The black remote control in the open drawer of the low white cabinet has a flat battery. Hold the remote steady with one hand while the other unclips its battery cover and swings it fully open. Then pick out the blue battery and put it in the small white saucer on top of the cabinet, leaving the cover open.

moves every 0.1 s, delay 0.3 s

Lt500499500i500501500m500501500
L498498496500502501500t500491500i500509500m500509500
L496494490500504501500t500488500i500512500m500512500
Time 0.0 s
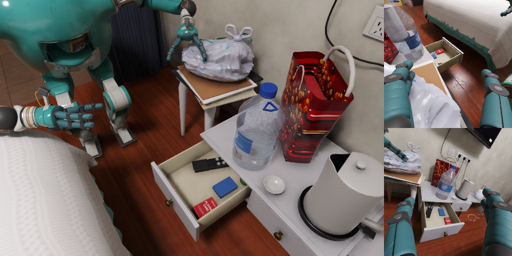C546 R427618378598508516518458411126t500425646i512574647m488574647e296622375 L494628473497550413400503505126t500575645i512426647m488426647e435600568

L492488481499507502500t500489500i500511500m500511500
L489482471499511503500t500492500i500511500m500511500
L487480463500515504500t500494500i500510500m500510500
L486481458501517504500t500494500i500504500m500504500
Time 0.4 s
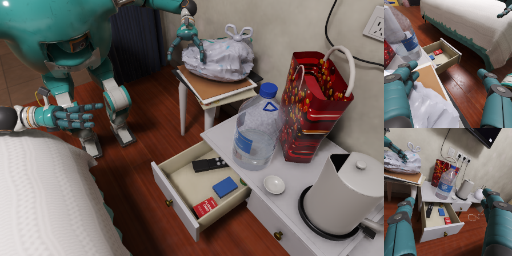C546 R427618378598508516518458411126t500425646i512574647m488574647e296622375 L493627470493550414400502509111t500565646i512436647m488437647e438600569

L488486456502517502500t500494500i500504500m500504500
L491490456503517500500t500500501i500504500m500503500
L494497458504517498500t500488501i500514500m500514500
L496503460505516496500t500498500i500501500m500501500
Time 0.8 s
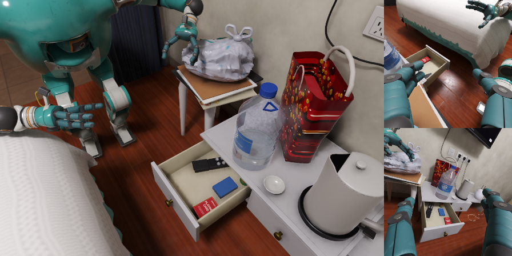C546 R427618378598508516518458411126t500425646i512574647m488574647e296622375 L486618454471549418405497532094t500557646i512446647m488446647e459598565

L500509463506515494500t500490499i500506500m500507500
L502514466507514493500t500503499i500494500m500494500
L504518469508513491500
L506521472509512489500t500505499m500495499
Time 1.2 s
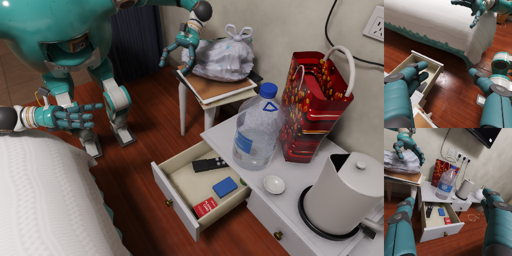C546 R427618378598508516518458411126t500425646i512574647m488574647e296622375 L483618436454556432416497554080t500550647i512453647m488453647e487594550

L507522477508511489500
L507521482507509490500e521466462
L506521485506507491500m500499500
Re501500500 L507520487506506492500e511482469
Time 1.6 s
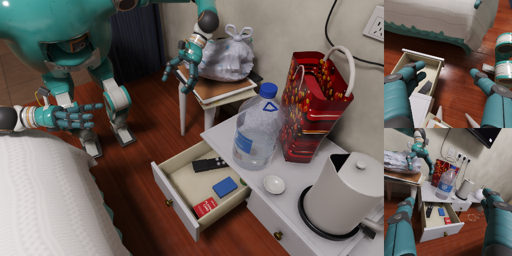C546 R427618378598508516518458411126t500425646i512574647m488574647e296622375 L485627423451571450429500570087t500552646i512449647m488449647e506583529

L508519490505505492500e507505478
L507518490505505492500e505523482
L506521489506505491500e504534479
L508527486507507488500e503538472
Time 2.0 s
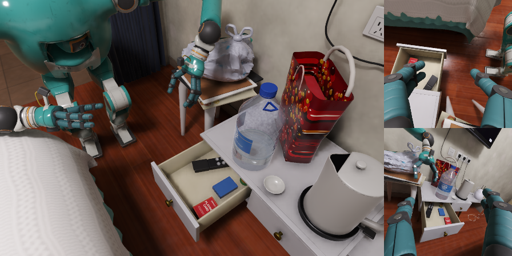C546 R427618378598508516518458411126t500425646i512574647m488574647e296622375 L489636417456581462437502577087t500553645i512448647m488448646e514571513

L511530484508508486500
L512531484508508485500
L511532484509508485500
L511532484509508485500
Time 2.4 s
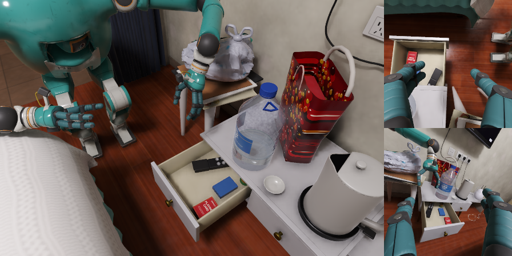C546 R427618378598508516518458411126t500425646i512574647m488574647e296622375 L493646412466590474445504583088t500553645i512448647m488448647e515584503

L512533484508508486500
L512534485508508486500
L511534485508508485500
L512535484508508485500
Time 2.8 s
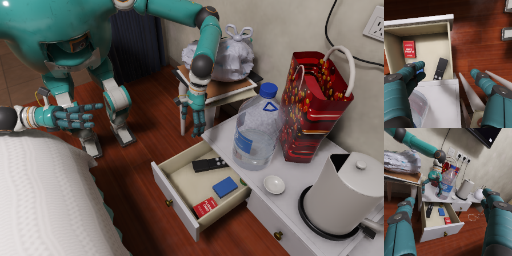C546 R427618378598508516518458411126t500425646i512574647m488574647e296622375 L498661405485598490456503590088t500553645i512448647m488448647e514596487

L512535484508507486500
L511534484508507487500
L510529486507507488500
L508522490504505491500
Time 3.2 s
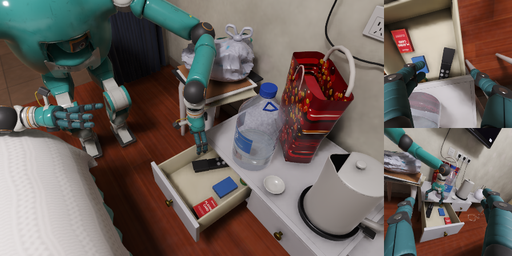C546 R427618378598508516518458411126t500425646i512574647m488574647e296622375 L504676399506600503468499595088t500553645i512448647m488448647e510605472

L505513494502503495500
L502506498501501498500
L500501500500500499500
hold
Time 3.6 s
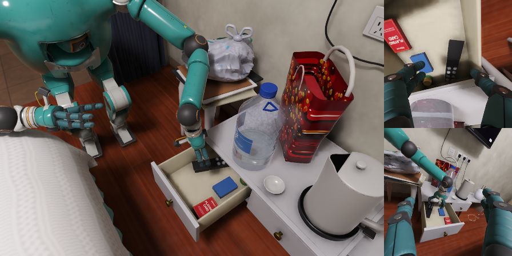C546 R427618378598508516518458411126t500425646i512574647m488574647e296622375 L509688394521597511476494597088t500553645i512448647m488448647e503611460

hold
L502508502t500499500m500501500
L504518505t500490500i500506500m500507500
L506528508499501501500t500497500i500502499m500504500
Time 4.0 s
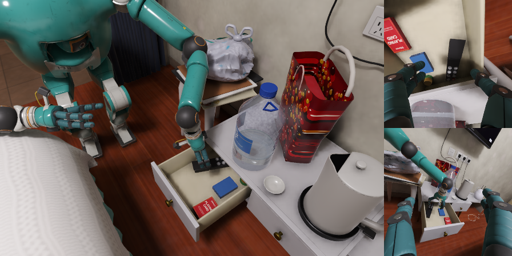C546 R427618378598508516518458411126t500425646i512574647m488574647e296622375 L509688394523597511476494597088t500553645i512448647m488448647e502611458

L507533510t500492500i500505500m500506500
L508535510499501501500t500482499i500514500m500514500
L508533509499502501500t500503500i500499500m500499500
L506526507i500496500
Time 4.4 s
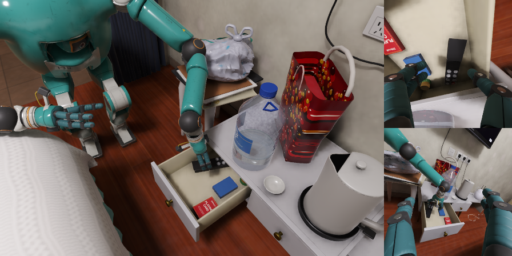C546 R427618378598508516518458411126t500425646i512574647m488574647e296622375 L511697396522597511477495597078t500548645i512451647m488452647e501614460

L503520504e495505497
L502516502
L502516503t500503500
L502515503
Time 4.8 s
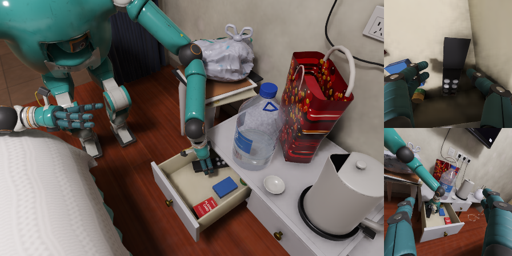C546 R427618378598508516518458411126t500425646i512574647m488574647e296622375 L514710399521597509479495598076t500547646i512453647m488454647e497619461

L501514502
hold
L500503501
hold
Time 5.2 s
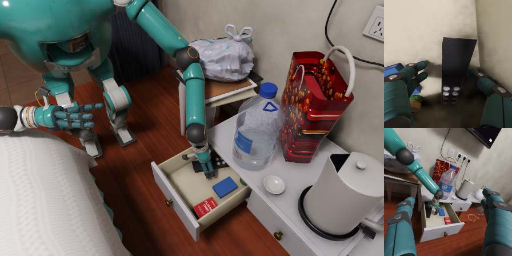C546 R427618378598508516518458411126t500425646i512574647m488574647e296622375 L515717400521597510479495598081t500550646i512452647m488452647e495621458

hold
Lt500495500i500504500m500504500
Lt500494500i500505500m500505500
Lm500505500
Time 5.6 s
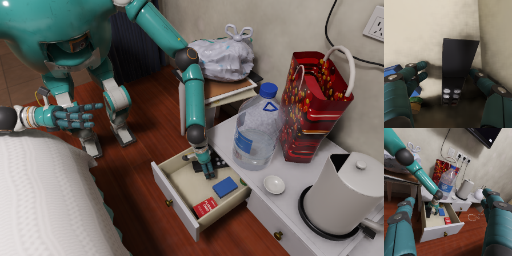C546 R427618378598508516518458411126t500425646i512574647m488574647e296622375 L515717400521597509479496598081t500550646i512452646m488452647e494622458

L500502502500500500500t500502500i500506500m500505500
Lm500505500
L499501502500500501500m500505500
L499501502i500506501m500505500
L499501502500500500500i500506501m500505500
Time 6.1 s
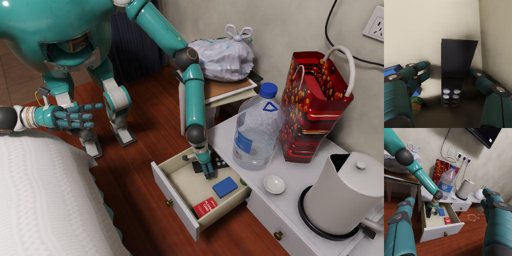C546 R427618378598508516518458411126t500425646i512574647m488574647e296622375 L515718400521597508479497598073t500546646i512453646m488457646e494622459

Lm500505500
L499501503500500500500i500505500m500505500
Li500505500m500505500
L499502503499499500500i500505500m500505500
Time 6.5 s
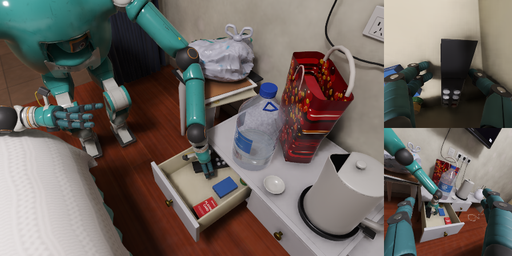C546 R427618378598508516518458411126t500425646i512574647m488574647e296622375 L515718400521598506479498598071t500548646i512457646m488463647e495622459

Li500505500m500505500
L499501503499500500500i500505500m500505500
Li500505500m500505500
L499502503499500500500i500505500m500505500
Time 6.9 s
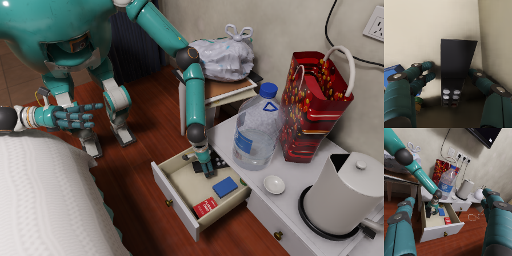C546 R427618378598508516518458411126t500425646i512574647m488574647e296622375 L515718400521598506479499598065t500548646i512463647m488469647e495622460

Li500505500m500505500
Li500505500m500505500
Li500505500m500505500
Li500505500m500505500
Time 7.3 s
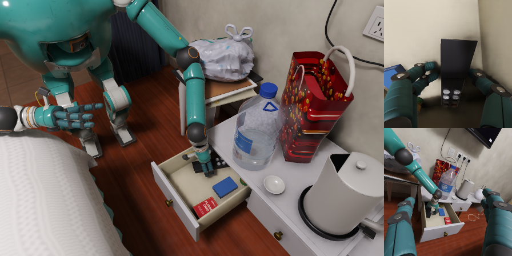C546 R427618378598508516518458411126t500425646i512574647m488574647e296622375 L515718400520598505479499598059t500547646i512468647m488474647e495622460

L499501503i500505500m500505500
Li500505500m500499500
L500501502i500505500m500498500
Li500505500
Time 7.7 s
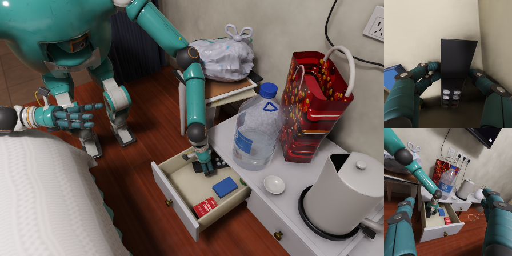C546 R427618378598508516518458411126t500425646i512574647m488574647e296622375 L515718400520598505479499598053t500547646i512474647m488480647e495622460

L500500501i500505500
Li500505500
L500500500499500500500i500505500
Lt500493499i500505498m500505498
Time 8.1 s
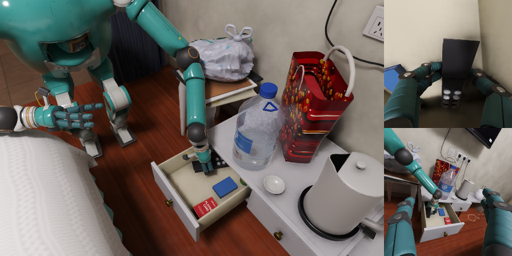C546 R427618378598508516518458411126t500425646i512574647m488574647e296622375 L515718400520598505479499598051t500548646i512480647m488479647e495622460

Lt500478497i500514494m500515495
Lt500465493i500522490m500523491
Lt500464491i500526487m500523490
Lt500490500i500503498m500501499
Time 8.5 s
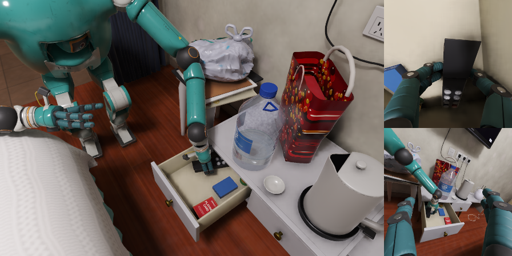C546 R427618378598508516518458411126t500425646i512574647m488574647e296622375 L515718400520598504479500598049t500548646i512484647m488480646e495622461

Lt500480501i500486500m500486500
Lt500480500i500487499m500488499
Li500488498m500488497
Lt500488499i500488497m500489497
Lt500489499i500492499
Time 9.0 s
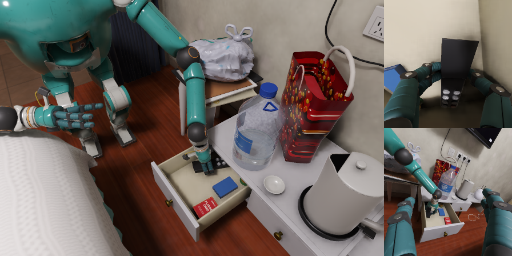C546 R427618378598508516518458411126t500425646i512574647m488574647e296622375 L515718400520598505479500598046t500541646i512478647m488478646e495622461

Lt500489499i500500501m500500501
hold
hold
Lt500491498i500515501
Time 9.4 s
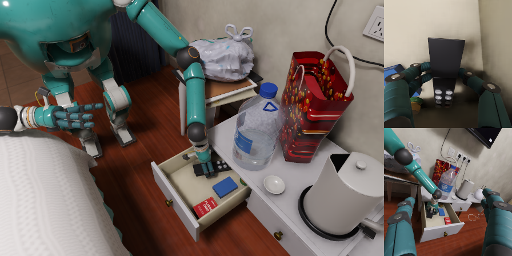C546 R427618378598508516518458411126t500425646i512574647m488574647e296622375 L515718400520598504479500598048t500525646i512461645m488460643e495622461

Lt500489498i500516501
Lt500487497
Lt500485497
R500500501499500500500t500504500i500496500m500496500 L500500501500500500500t500490496i500506498m500504501
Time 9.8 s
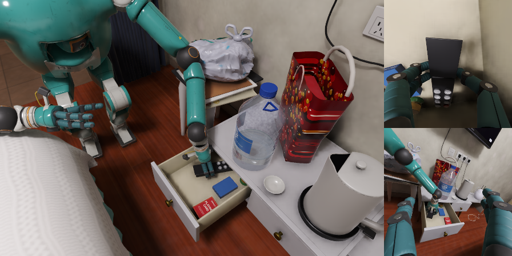C546 R427618378598508516518458411126t500425646i512574647m488574647e296622375 L515718400520598504479500598046t500523647i512461647m488460645e495622461

R502502503494500500500t500512500i500488500m500488500 L498498500500500501500t500478490i500517495m500515499
R504504507488499499500 L497495498499499503500t500468483i500528492m500526496
R505504510484499498500t500510499i500490499m500490499 L495491496499499504500t500466482i500532492m500529495
R505504511482499498500t500507499i500496499m500496499 L494489495499499505500t500466482i500533492m500530494
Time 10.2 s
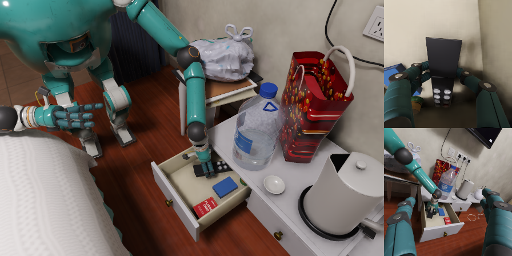C546 R427618378598508516518456412126t500428646i512571647m488571647e296622375 L515717400520598504479500598045t500522647i512460648m488459646e495622461

R506505511481499499500t500505500i500496500m500496500 L492488494498499506500
R506505511481499499500t500498501i500496501m500496501 L491488494498499506500
R506505511481499498500t500510502i500486501m500486501 L487487492498499507500
R505505510481499498500t500502500i500499500m500499500 L485486490498499507500
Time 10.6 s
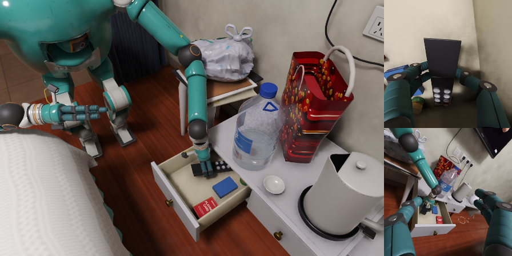C546 R430620382598510516518436426101t500441645i512559646m488559646e298624376 L513714398513599502478501597043t500520646i512460647m488460646e497621462

R505506511480499499500t500512500i500492500m500492500 L483486489499499508500
R505506511481499499500t500497498i500505499m500505499 L483486489499499508500
R506505510481499499500t500496499 L482486488498500508500
R506506511481499499500 L483486489498500508500
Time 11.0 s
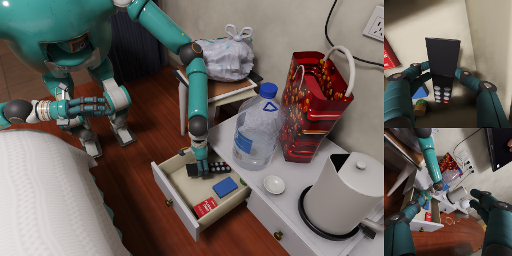C546 R432622387598512514518416448089t500446647i512552647m488552647e301628378 L506708394503600500476501597042t500520646i512460647m488461646e498619463

R506506511481499499500i500503500m500503500 L483486489498499508500i500535491m500524495
R505507510481498499500 L482485490498499508500
R505506510481498499500 L483483492499500508500e503494498
R505507510481498499500 L485480494499501507500
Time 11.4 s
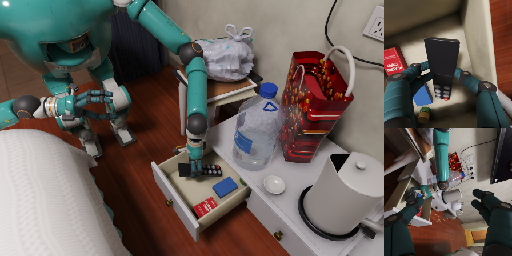C546 R435625391598515511517405475094t500443646i512555646m488555646e304632381 L498702389491600497475501597040t500519646i512459647m488464646e498619461

R506507510481498499500 L487476497499501505500
R506507510480498499500 L488474501499502504500
R505507510481498500500 L490472505499504502500
R505508509481498500500 L492470509500504501500
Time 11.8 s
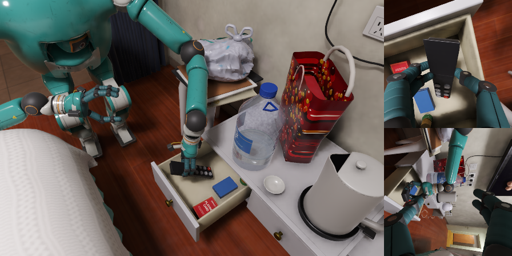C546 R437628396598517510516401505096t500443646i512556647m488556647e307635383 L491694386480598495475500597040t500519646i512459647m488464646e499617461

R505508509481498500500 L494469510501504500500
R505508509481498500500 L495469511501505500500
R506508508481497500500 L495470512500506500500
R506509508481497500500 L496471514500505499500
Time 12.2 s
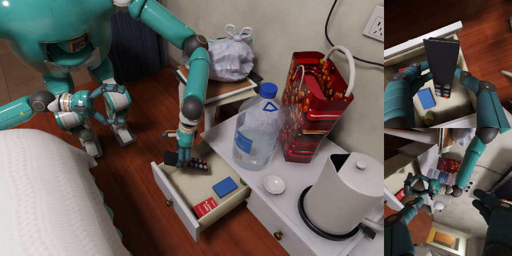C546 R440631400598519508515407534096t500443646i512556647m488556647e310637384 L486681389478597495480500598040t500519646i512459647m488464646e503613464

R506509507481498500500 L498476517501505499500
R506510507481498500500 L501483520501506500500
R506510507481497500500 L503490522500506500500
R506510507482496501500 L505496523500506500500
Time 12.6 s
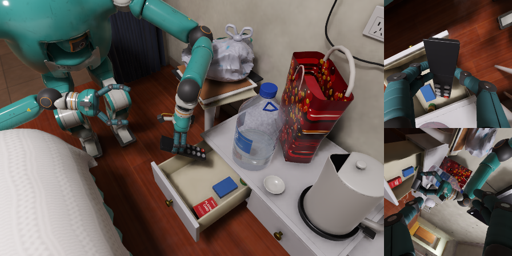C546 R442635404598521506513421560096t500443646i512556647m488556647e313638384 L484668395479598497488501599040t500519645i512459647m488464646e508607469

R500502498500500500500 L500503491501498501500
hold
hold
L500500499500500499500
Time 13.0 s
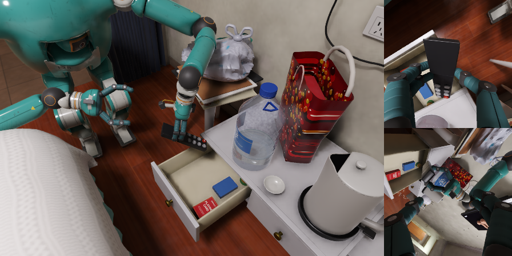C546 R443637406598522504513429570096t500443646i512556647m488556647e315639385 L486664404479598499496501600040t500519646i512459647m488464646e511603478

R500501498
R499500500
R498498503 Lt500468484m500524494
R497496505
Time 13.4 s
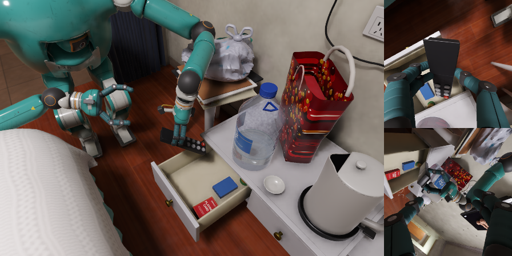C546 R443637406598521504512430570096t500443646i512556647m488556647e315639385 L485665399478598498492500600040t500519645i512459647m488464646e510605473

R497496505
hold
L500500500
hold
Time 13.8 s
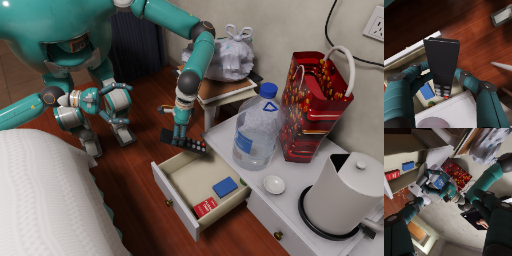C546 R442636407598522504512430570096t500443646i512556647m488556647e315639386 L485665399478598498492500600040t500519646i512459647m488464646e510605473

hold
R500500500
R501500500499499501500 L501500501500500499500
R504501500495495503500 L502498504499501498500
R507502500491492505500 L504497507499501496500
R500500500500500500500 L500500499500500500500
